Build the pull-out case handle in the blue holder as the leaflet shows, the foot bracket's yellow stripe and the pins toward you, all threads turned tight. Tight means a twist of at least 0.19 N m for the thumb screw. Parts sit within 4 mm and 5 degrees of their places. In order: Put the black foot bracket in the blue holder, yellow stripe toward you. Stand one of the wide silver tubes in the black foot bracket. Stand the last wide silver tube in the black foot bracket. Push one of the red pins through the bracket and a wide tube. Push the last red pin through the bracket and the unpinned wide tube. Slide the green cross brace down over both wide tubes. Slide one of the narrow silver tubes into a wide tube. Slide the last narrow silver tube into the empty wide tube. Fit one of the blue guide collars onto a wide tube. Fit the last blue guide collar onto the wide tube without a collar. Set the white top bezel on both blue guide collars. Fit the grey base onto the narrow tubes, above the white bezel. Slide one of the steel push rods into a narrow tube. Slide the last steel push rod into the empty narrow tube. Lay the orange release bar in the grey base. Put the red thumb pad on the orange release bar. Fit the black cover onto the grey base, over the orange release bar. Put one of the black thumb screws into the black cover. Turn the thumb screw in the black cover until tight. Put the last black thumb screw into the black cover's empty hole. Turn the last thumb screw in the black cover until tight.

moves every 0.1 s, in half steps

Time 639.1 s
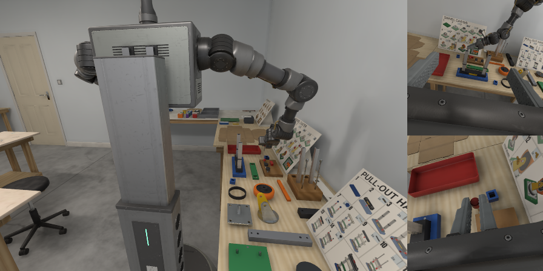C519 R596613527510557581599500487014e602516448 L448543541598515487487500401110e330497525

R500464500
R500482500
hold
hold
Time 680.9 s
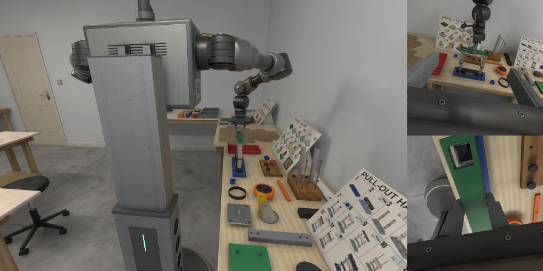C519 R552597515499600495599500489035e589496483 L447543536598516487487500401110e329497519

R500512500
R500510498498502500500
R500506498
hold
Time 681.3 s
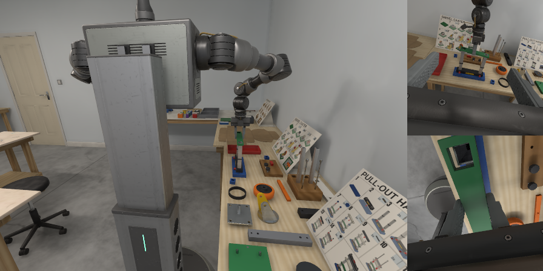C519 R552599515500600495599500488035e589497483 L447543536598515487487500401110e329497519

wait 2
R500500498
R500498498
hold
R500498500
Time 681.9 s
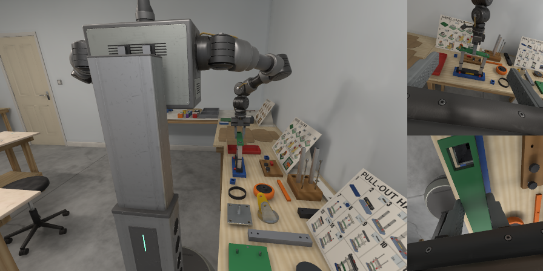C519 R552599515499600494599500488035e588497483 L447543536598516487487500401110e329497519

R500498500
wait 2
R502498500
R504498502500502500500
hold
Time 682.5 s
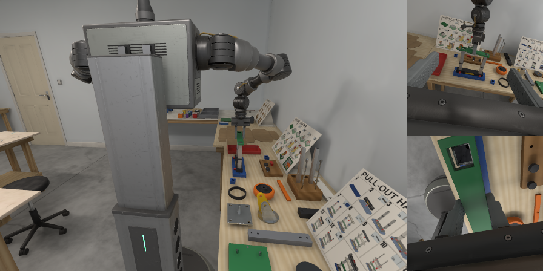C519 R552598515499600494599500488035e589496483 L447543536598516487487500401110e329497519

hold
hold
R500500498498500500500
R500504498496500500500
R500506500494500502500
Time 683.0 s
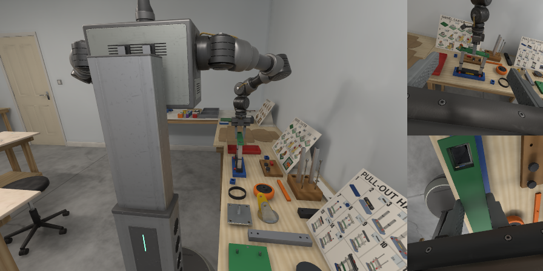C519 R552599515499600492599500487035e588497483 L447543536598516487487500401110e329497519

R500506500494500502500
R498504500494500500500
R498506500494500500500
hold
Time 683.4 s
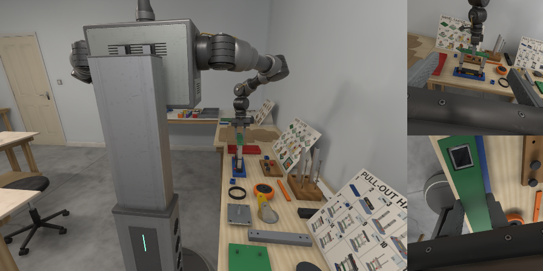C519 R552600515498599488599501487035e587497485 L447543536598516487487500401110e329497519

R502502498498500500500
hold
hold
hold
R498520500
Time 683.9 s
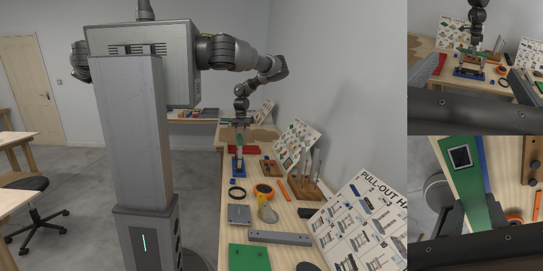C519 R552600515498599487599501487035e586498485 L447543536598516487487500401110e329497519

R498542500
R498566500500498500500
R500576500
R500570500500498500500
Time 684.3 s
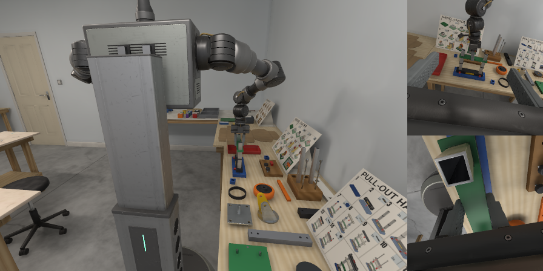C519 R552613515498599487599500488035e583506487 L447543536598516487487500401110e329497519

R500554500
R498536500
R498524500
R500512500
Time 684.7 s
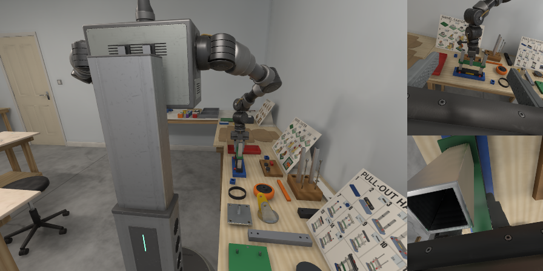C519 R552622515498599487599500488035e580512488 L447543536598516487487500401110e329497519

hold
hold
R500502500500498500511
hold
hold
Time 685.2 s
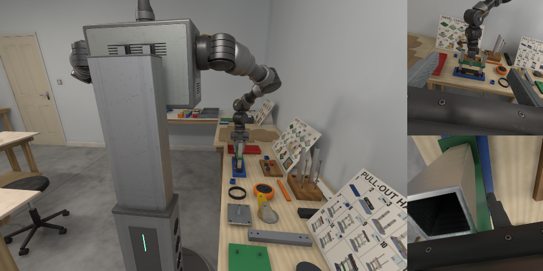C519 R552623515498599487599500489046e580512488 L447543536598515487487500401110e329497519

hold
hold
hold
R500488498
R500466498
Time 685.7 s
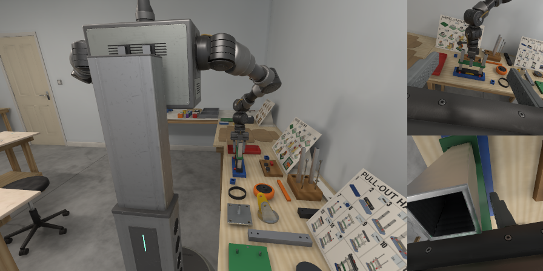C519 R552622515498599487599500489046e580511488 L447543536598515487487500401110e329497519

R512444495502500500500e527458486
R533430486504502500500e542444471
R554434470504502500483e555448448
R573448459504500500500e558460432
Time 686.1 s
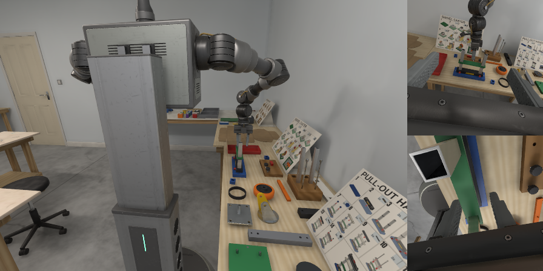C519 R558609512498599489599500488046e588501482 L447543536598515487487500401110e329497519

R583458456504500500500e555464424
R589460456
R587460456504500500500
R585460456504500500500
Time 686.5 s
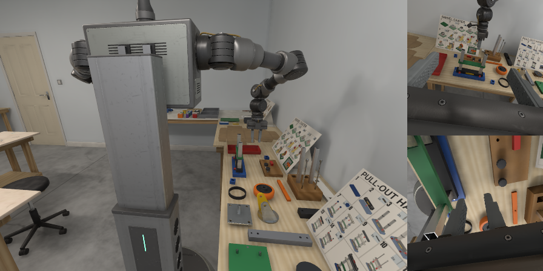C519 R577600503499600492599501489029e600494465 L447543536598516487487500401110e329497519

R585460454504502500500
R587460454504502500500
R587462456504500498500
R587462456504500498500
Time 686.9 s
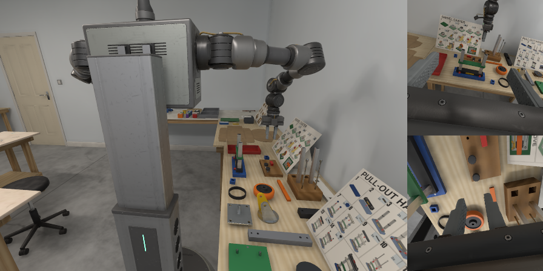C519 R595592494499600496599500488029e606489447 L447543536598515487487500401110e329497519

R585460456504500500500
R585460456504500500500
R577464459504500498500
R566470466
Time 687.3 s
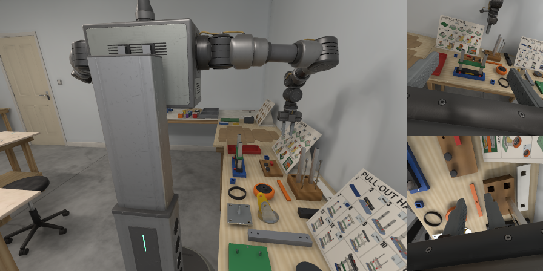C519 R613583484499600499599501488029e608487431 L447543536598515487487500401110e329497519

R549478477502502500500
R533484484
R519490491
R508496497500500498500
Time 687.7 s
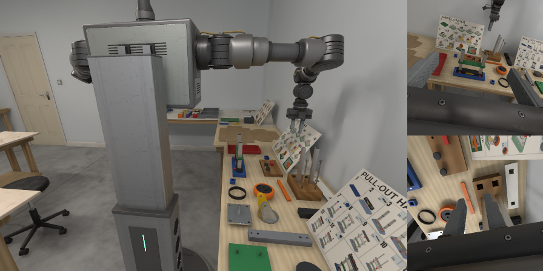C519 R620580481499600500599501487029e608486427 L447543536598516487487500401110e329497519

hold
hold
B499500500
B491500500
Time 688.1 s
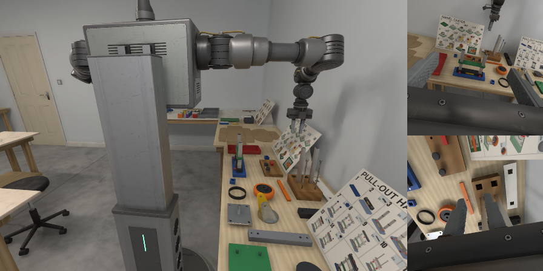C519 R621580480500600500599500487029e608486426 L447543536598516487487500401110e329497519

B476500500
B461500499
B451500499
B449500499
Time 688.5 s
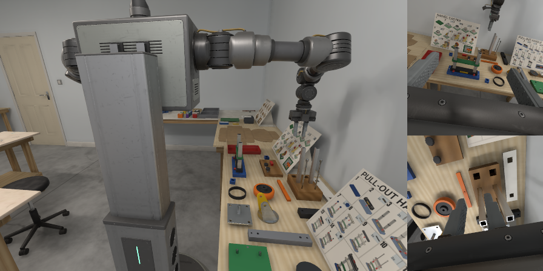C519 R619580467500600499599500487029e606486412 L445543522598515487487500401110e327497505

B453500499
B465500499
B482500500
hold
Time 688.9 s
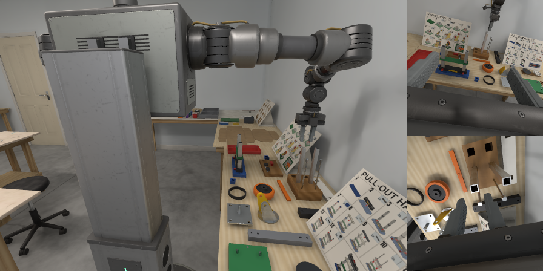C519 R617579449500600501599500487029e604486396 L443542504598516487487501401110e325497490

hold
hold
hold
hold
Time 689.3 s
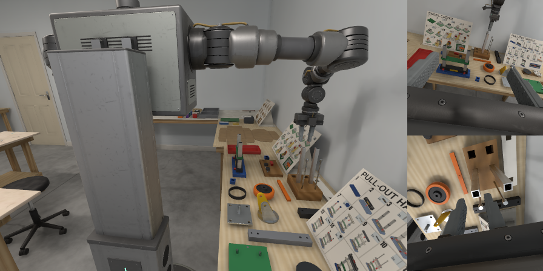C519 R617580451500600500599500487029e604486397 L443543507598515487487500401110e325497490

hold
hold
hold
R500508504
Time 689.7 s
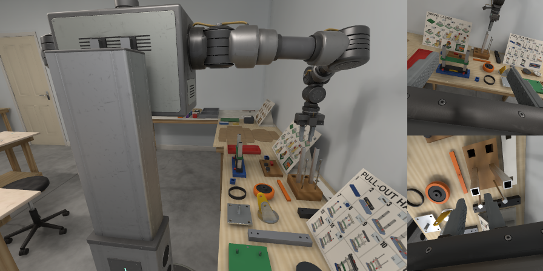C519 R617580451500600500599500487029e604486397 L443543506598516487487500401110e325497490

R500514502
R500510500
hold
hold
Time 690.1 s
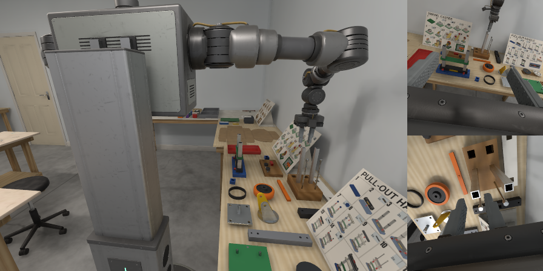C519 R617582451500600500599500487029e604487398 L443543506598516487487500401110e325497490

hold
R500532500500498500500
R500562498
R502574496
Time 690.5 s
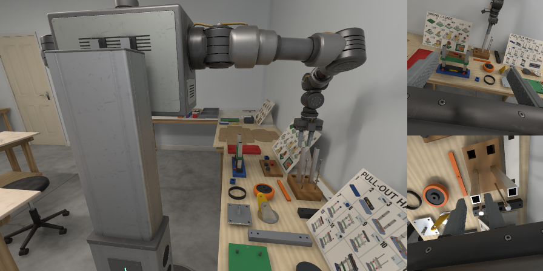C519 R617588451500600500599500488029e604488400 L443543506598515487487500401110e325497490

R502566500502500498500
R500550500
R498532500
R498516498
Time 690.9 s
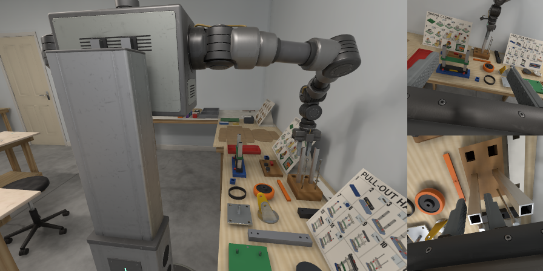C519 R617599451501600500599499488029e604491405 L443543506598516487487500401110e325497490

hold
hold
R500498500500500500471
hold
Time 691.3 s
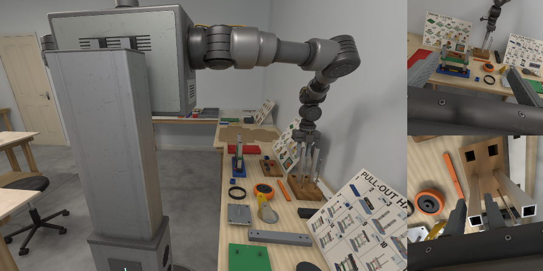C519 R617600451501600500599499488029e604491405 L443543506598516487487500401110e325497490

R500500500
hold
hold
hold
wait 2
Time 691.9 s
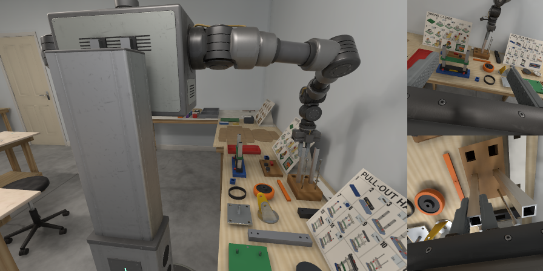C519 R617600451500600500599500488016e604491405 L443543506598516487487500401110e325497490

R500476500
R500450500500500500500
R500424500
R498408502
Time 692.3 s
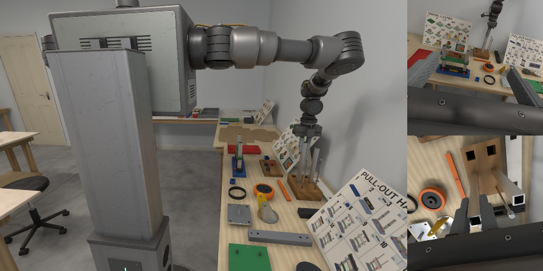C519 R617591451501600500599500488016e604489400 L443543506598516487487500401110e325497490

R489404519502500498500
R479414540502500496500
R468434566505500490500
R462450589509500485500
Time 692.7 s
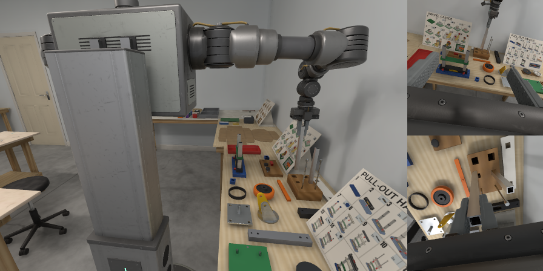C519 R613573459504600503599496488016e604485400 L443542506598516487487500401110e325497490

R458458597513500485500e496484558 Le500500500
R454460599513500487500
R450458596513500489500
R446460594514498493500
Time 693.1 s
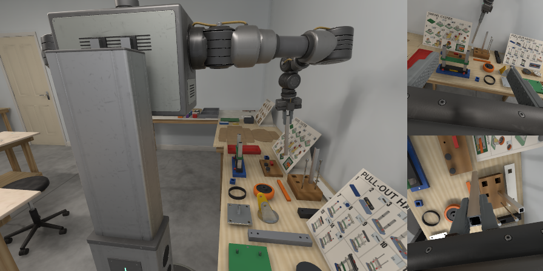C519 R604564479514598512598487487016e603482413 L443543506598516487487500401110e325497490

R444460592512498497500
R440462590510500499500e477466578
R436464588506500502500e471450580
R431462585504498504500e465454582
